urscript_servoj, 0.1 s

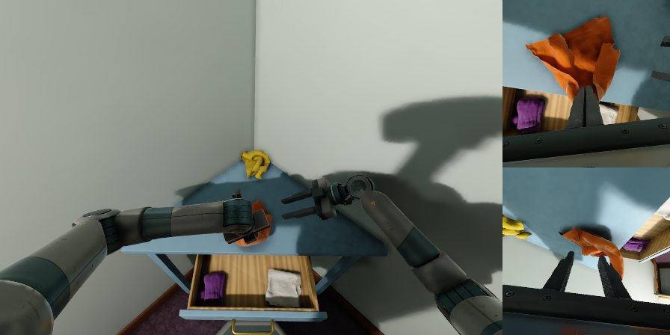R joints 17 35 -28 99 -97 69 -65, 534 -127 913, 8 79 -61, -100 6 -5, 49. L joints 44 22 -82 118 -146 91 -72, 445 -4 880, 22 -14 -97, 32 -93 20, 2. Torso joints 874. Base. Head 0 49. Camera 133 -1 1596, 66 0 -75, 0 -100 0
servoj([0.2975, 0.6041, -0.4802, 1.7357, -1.6938, 1.2090, -1.1413]) # right
rq_move(156) # right
servoj([0.7665, 0.3779, -1.4307, 2.0599, -2.5403, 1.5935, -1.2533]) # left
rq_move(251) # left
set_torso([0.874])
set_base([0.000, 0.000, 0.0000])
set_head([-0.0002, 0.8480])

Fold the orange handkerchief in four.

servoj([0.7348, 0.3921, -1.4402, 2.0289, -2.5182, 1.5328, -1.2823]) # left
rq_move(252) # left
set_base([0.000, 0.000, -0.0002])
